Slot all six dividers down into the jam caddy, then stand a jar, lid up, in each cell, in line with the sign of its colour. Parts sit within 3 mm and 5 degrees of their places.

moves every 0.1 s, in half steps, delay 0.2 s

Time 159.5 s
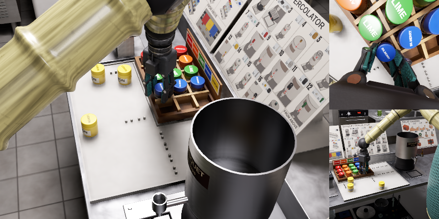C544 R500693472500600501585501447050e497558379

R500496500
R500482500e501494492
R500466500e499484486
R500452500e497476482
R495446504500500500504e494474485
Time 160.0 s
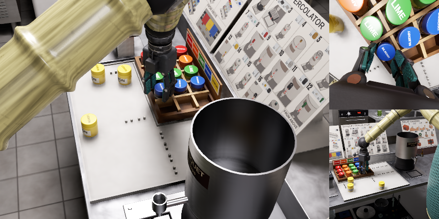C544 R500690472500600501585501447050e497556377

R481462514e488482501
R463486528e480494523
R442500546500502500500e468500544
R423500561e461504557
R417502563e457506563
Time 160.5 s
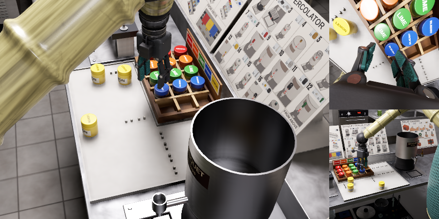C544 R492682478500600501585501447054e492553380

R423506558500502500500e457508560
R433514551e464514552
R447520540e473516543
R465520527e483516530
R479516516500500500500
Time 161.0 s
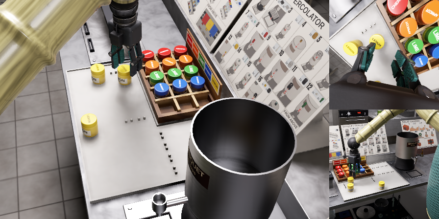C544 R473685493500600500584500446054e481555395

R490512507
R497508502
hold
hold
hold
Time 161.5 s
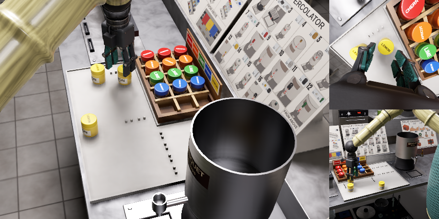C544 R470688495500600500584500446054e480557398

R500512500
R498524501
R498532501
R500532500
R500520500
hold
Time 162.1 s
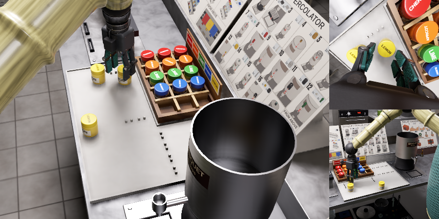C544 R470693495500600500584500446054e480561401

hold
R499500498500500500480
hold
hold
hold
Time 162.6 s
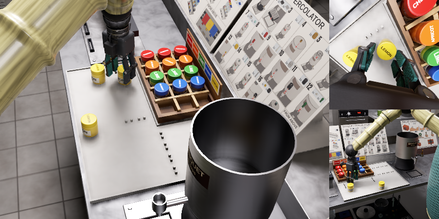C544 R470695495500600500584500446044e480561401

hold
hold
R500486500
R500468500e503484488
R502438499e502468476
R506418498e499458468
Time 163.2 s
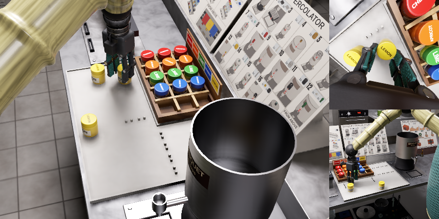C544 R470690495500600500584500446043e480560400

R520416490500502500500e505458461
R537426482500504500500e515464456
R563452470500508500500e527478452
R578478461500508500500
R587494457500508500500
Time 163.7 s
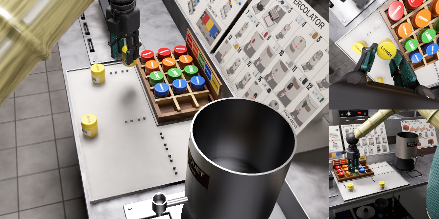C544 R481672490500600501582500442043e483550389

R593498454500510500500
R593500454500510500500e541508454
R592500456500510500500e541512454
R592500456499510498500e536510458
R589500458499508498500
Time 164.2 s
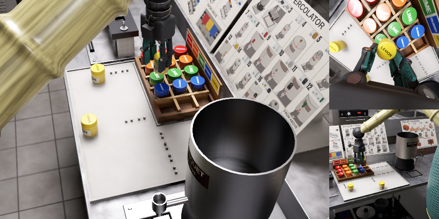C544 R504672479500600501577501436043e493551376

R583502460500508500500
R575506463500508500500
R558514471499506498500
R543524477499504498500e519520488
R526532488e516524495
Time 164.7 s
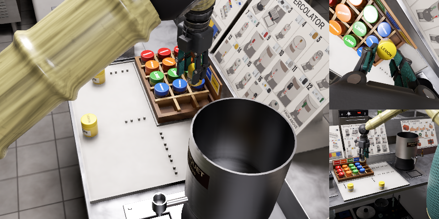C544 R525674468499600500572501431043e501554367

R515536494502502499500e511522502
R506532498
R500524500
R500514500
R500506500
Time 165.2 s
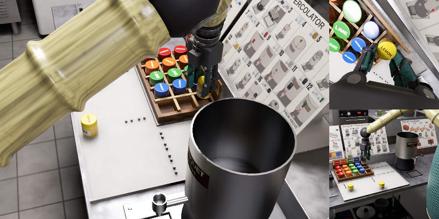C544 R529683467500600501571500429043e504560368

hold
hold
hold
R500506500
R502514499
R500524500
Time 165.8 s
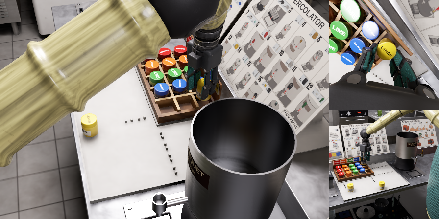C544 R529684467500600501571500429043e504560368

R498530501
R498532501
R500528500
R500518500
R500508500
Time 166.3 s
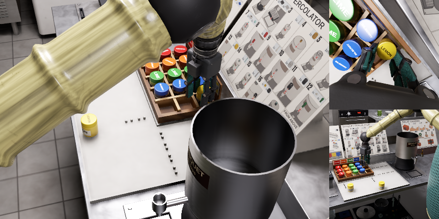C544 R530692467500600501571500430043e505564371

hold
hold
R500504500498500501510
R500504500500500500504
hold
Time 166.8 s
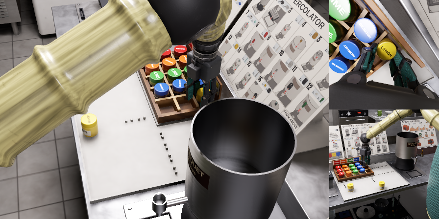C544 R530693467500600500571500430053e505565371

hold
hold
hold
R498490501e504500495
R497476500
R499458498
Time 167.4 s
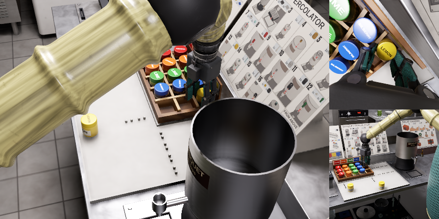C544 R530693467500600501571500430047e505565371

R497444500
R486450505498500501507
R470474513498498501500
R448492521500496500500e485488516
R422498529500494500500e479486526
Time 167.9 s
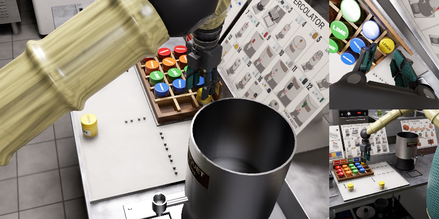C544 R528682467500600501571500430054e502558369

R405498534500492500500e469482536
R399498539500492500500e464482542
R395500540500492500500e463484543
R396500538500492500500e460486543
R395500537500490500500e458488544
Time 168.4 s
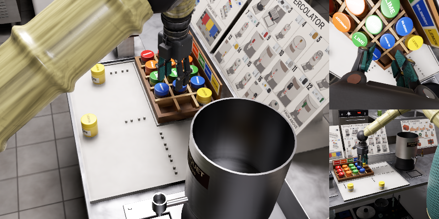C544 R504682476500600501575500434054e494554378

R396500538500490500500
R396498541501492502500
R396500538500492503500
R401502535498492501500e460500543
R404506535500492500500e460504543
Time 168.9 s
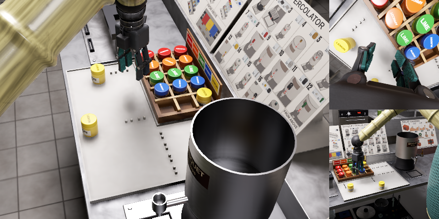C544 R476682487500600501581500441054e481550392

R416512531501492502500
R429516526501494502500
R452518519
R468520511500498500500
R484516505
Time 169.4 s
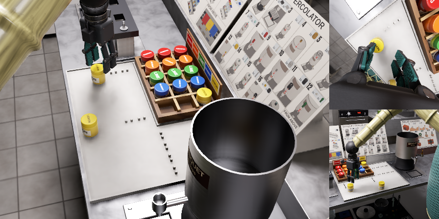C544 R453685495500600500584500446054e471552402

R494510502
hold
hold
R500500500
hold
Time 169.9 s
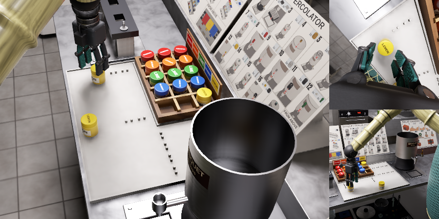C544 R450688496500600500585500447054e469553404

hold
R500512500
R498524501
R498532501e506522511
R498532501
R500522500
hold
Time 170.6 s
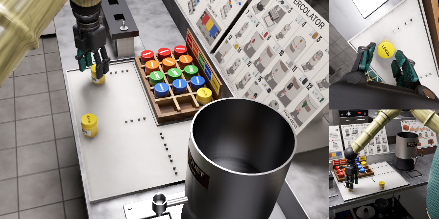C544 R449693496500600500585500447054e470557407

hold
R500498500500500500480
hold
hold
hold
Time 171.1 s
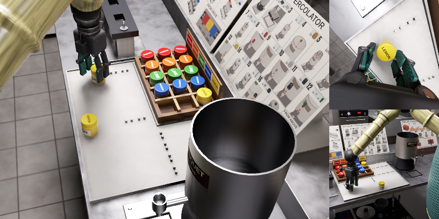C544 R450695496500600500585500447044e470558407

hold
hold
R500484500
R502464499
R511434494
R523412488e515454454
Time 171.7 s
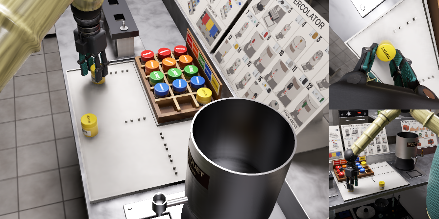C544 R450693496500600500585500447043e470556406

R548414474
R571430464
R587458457
R595484453e554496439
R597496452e557506442
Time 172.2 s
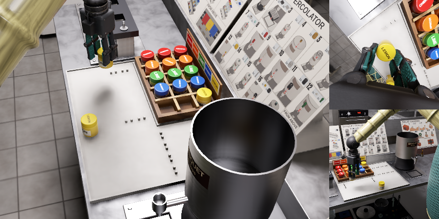C544 R465672489500600501585500447043e477545390

R598500451e551506444
R598500451e546506445
R595500453e543508447
R595500453e540508447
R592500453e539510448
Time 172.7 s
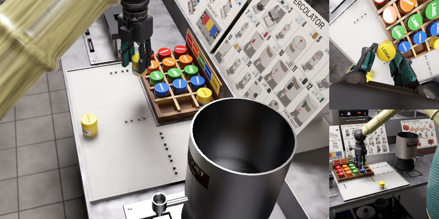C544 R489672477500600500585501447043e492547375

R586500458e535512453
R577504462
R558514471
R542524479
R526532488
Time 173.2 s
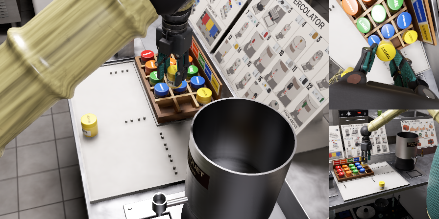C544 R514674465500600500585501447043e501551363

R512536496
R503532498
R499526498e508516504
R500516500e506512501
R500508500
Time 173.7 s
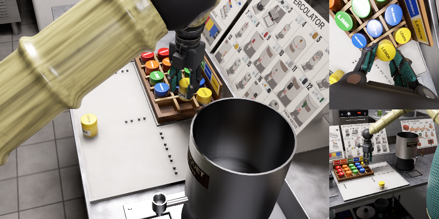C544 R517682463500600500585500447043e503556364

hold
hold
hold
hold
R501506502
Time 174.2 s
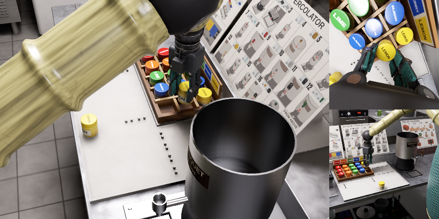C544 R517684463500600500585500447043e504556365

R501512502
R500522500
R500528500
R500530500
R500528500
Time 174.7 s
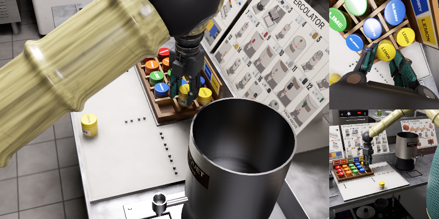C544 R518688463500600500585500447043e504559366

R498518501
R498508501
hold
hold
hold
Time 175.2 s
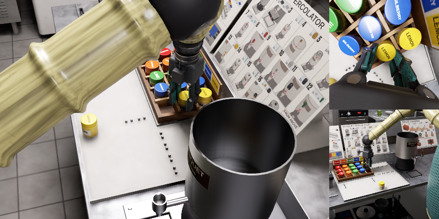C544 R517693463500600500585500447043e504561368

R499500498500500500510
R499500498500500500507
hold
hold
R500492500
R500478500e502492489
